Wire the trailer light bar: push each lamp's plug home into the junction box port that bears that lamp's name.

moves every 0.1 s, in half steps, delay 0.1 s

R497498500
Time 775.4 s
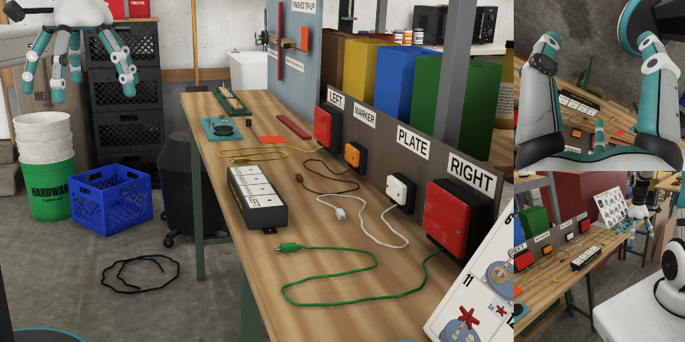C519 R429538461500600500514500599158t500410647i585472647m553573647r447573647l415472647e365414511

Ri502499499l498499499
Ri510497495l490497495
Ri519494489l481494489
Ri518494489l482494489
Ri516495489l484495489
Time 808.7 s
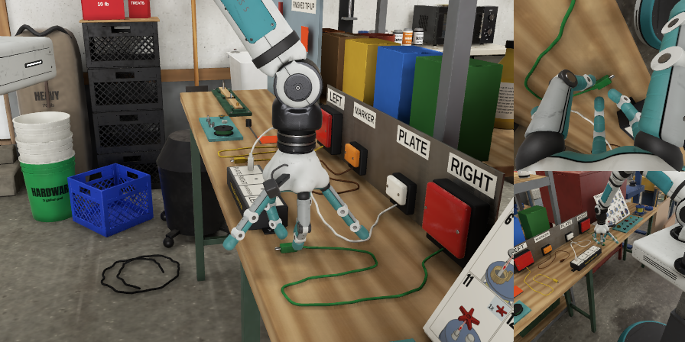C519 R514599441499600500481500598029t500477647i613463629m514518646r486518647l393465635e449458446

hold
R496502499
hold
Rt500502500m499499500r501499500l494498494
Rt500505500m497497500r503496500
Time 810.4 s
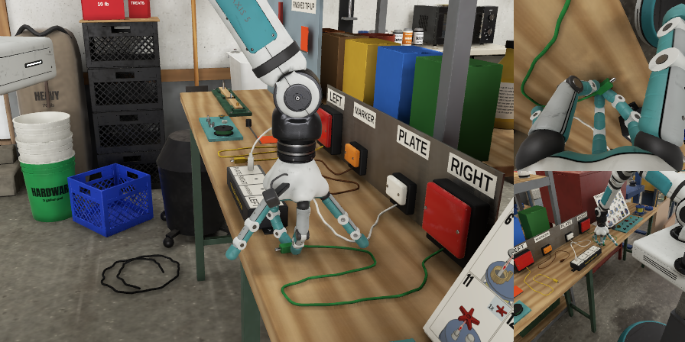C519 R514600441500600500481500598009t500488646i606465635m508511646r493510646l396466636e450459446

Ri494502505l506502504
hold
hold
R496466499i498501501r506490493l504501503
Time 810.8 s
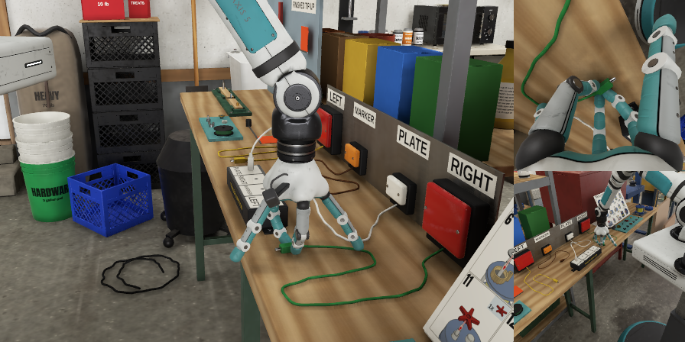C519 R514600441500600500481500598009t500488646i601467639m508511646r493510646l401468640e450459446

R496432499m494490494l505502503
R498410499t500512493m495491494r505490494l503501502
R497404500t500509495i496501502m496493496r503493496l500500499
R500402513501502498500t500510495i495501503r503492496l501500500
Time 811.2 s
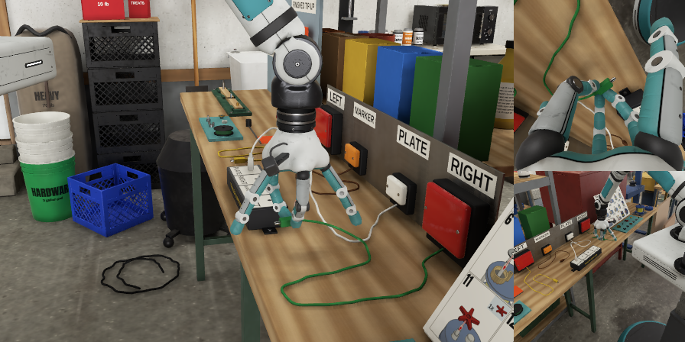C519 R514583441500600500481500598009t500488646i599468640m508511646r493510646l405469643e443447446

R499410530501504498500t500512493i495502503m495492495r504491495
R499432561500508497500t500511494i495501502m496493496r504492496l504501502
R501456589501514496500t500510494r503493496l504501502
R503480603501516496500i497501501
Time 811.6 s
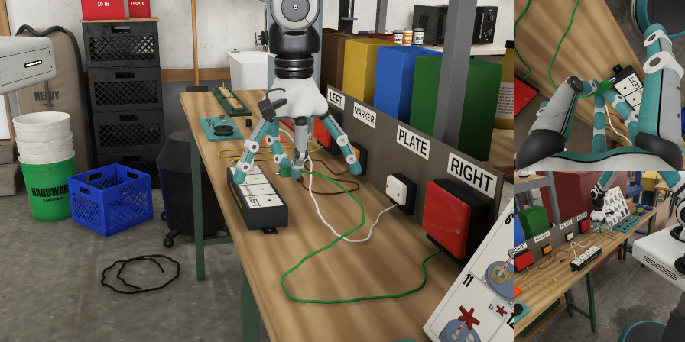C519 R514568454503600500488500599010t500488646i592470644m508511646r493510646l408470644e436437453

R503492609501516496500i497501501l503501501
R502498611504516495500r503492495
R502500611505516494500
R503504606504516495500
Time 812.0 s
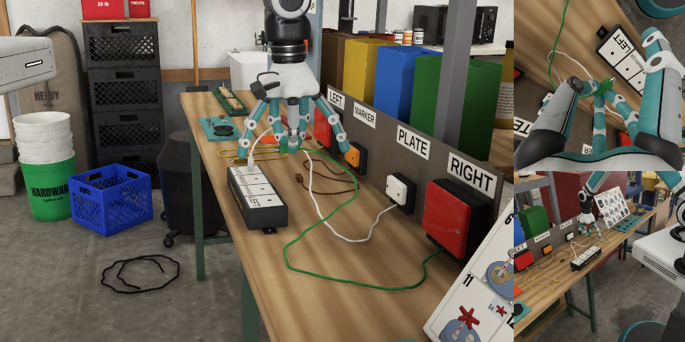C519 R515567479507600501500499600010t500488646i589471645m508511646r493510646l411471645e435437464

R502512598504514495500m497493496
R500532578502510494500
R498552556503508497500m496492496
R500558531m497493496r503492496
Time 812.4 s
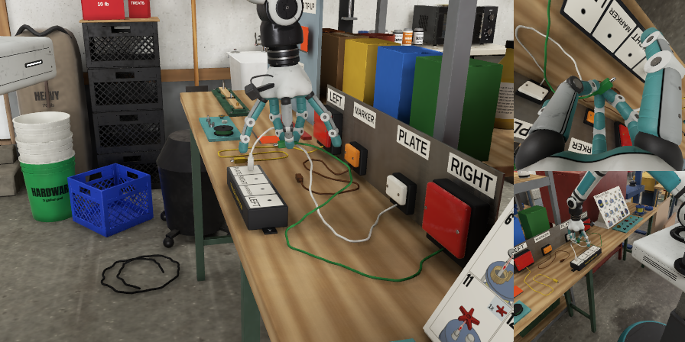C519 R515575497509600502509497600010t500488646i589471645m508511646r493510646l411471645e437443473

R500560513501502498500m495493496r505493496
R497558503
R497550500
R497528497m495493495
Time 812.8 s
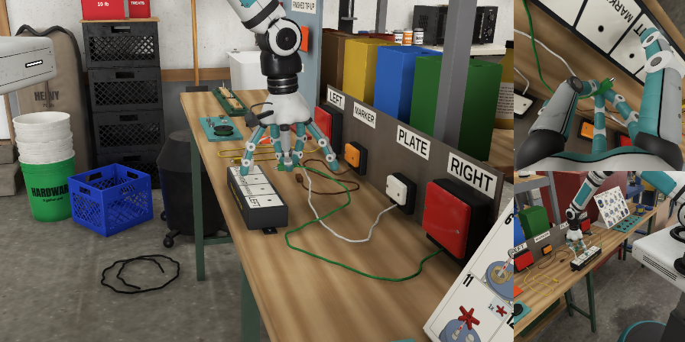C519 R516588499510600502510497599010t500488646i589471645m508511646r493511646l411471645e442451476

hold
R497500497t500511494m494492495r505492495
Rt500512493m494491494r506491494
Rt500513492i507498496m493491494r498503500l493498496
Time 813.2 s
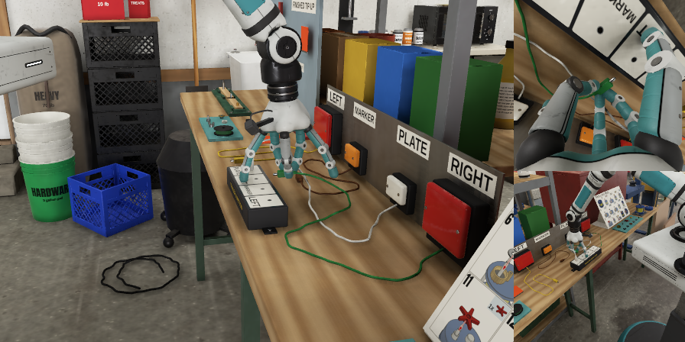C519 R516588499509600502510497599010t500488646i590471644m508511646r493511646l411471645e443452476

Ri509497495l492497495
Rt500512493r497503500l491497495
Ri508497495m495488493r497503500l492497495
Rt500509495i508497495r497503500l492498495
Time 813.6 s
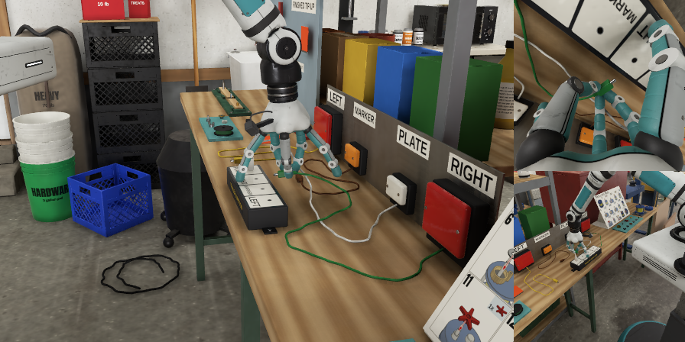C519 R516589499510600502510497599012t500490645i599468639m507513646r490515646l402468640e443452476

Ri507498495r498503500l493498495
Ri506498496l493498495
Ri504499496l494498495
hold
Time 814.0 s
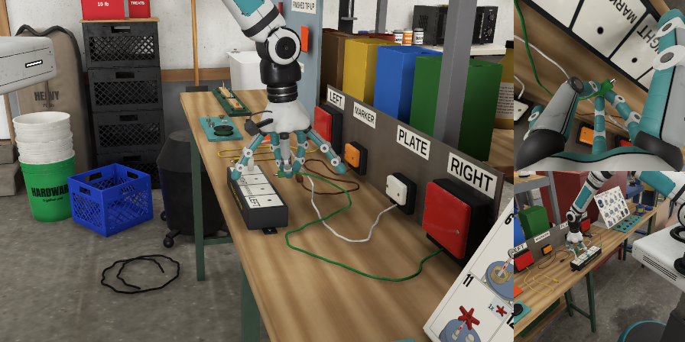C519 R516589499510599502510497599014t500490645i606465634m507513646r488517646l393465634e443452476

hold
R495506491501500496500
R493516484502500491500
R490516487
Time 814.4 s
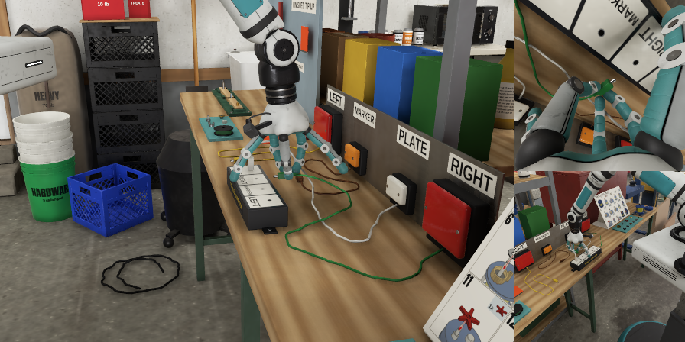C519 R515591497513599503510496599015t500490645i609465631m507513646r488517646l391465632e443452475

R489510494i502499498l497499497
R491504498i502499498
R491498498500500500500
R493490496499500504500
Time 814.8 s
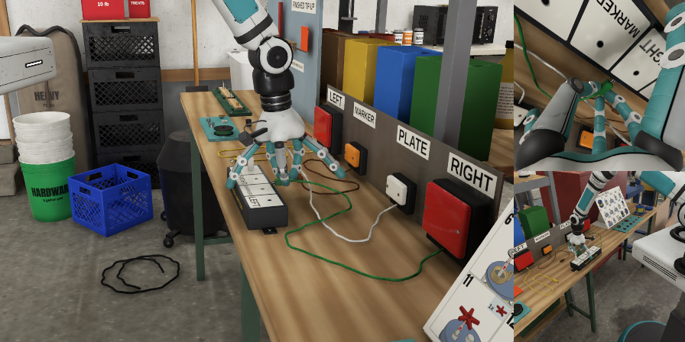C519 R514592497513599503510496599014t500490645i609464631m507513646r488517646l389464630e443452475

R490486497499500507500i502499499
R490486497499500507500m496487493
R488486495498500509500
R485486496498500509500
